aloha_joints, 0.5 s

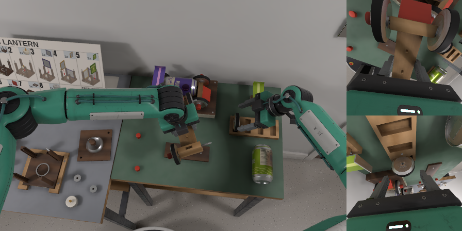R joints 36 69 -52 87 -66 62 101, 558 -421 81, 13 63 -77, -98 21 0, 78. L joints 87 -6 -102 82 87 -67 -81, 503 -214 154, 3 -18 -98, 16 -97 18, 51. Torso joints 746. Camera 142 -183 1046, 42 0 -91, -9 -100 -4
[1.516, -0.109, -1.785, 1.430, 1.518, -1.175, -1.420, 0.47, 0.631, 1.196, -0.914, 1.512, -1.159, 1.082, 1.764, 0.71, 0.746]

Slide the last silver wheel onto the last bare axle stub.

[1.517, -0.109, -1.784, 1.431, 1.519, -1.176, -1.420, 0.38, 0.620, 1.166, -0.926, 1.498, -1.178, 1.057, 1.761, 0.71, 0.746]
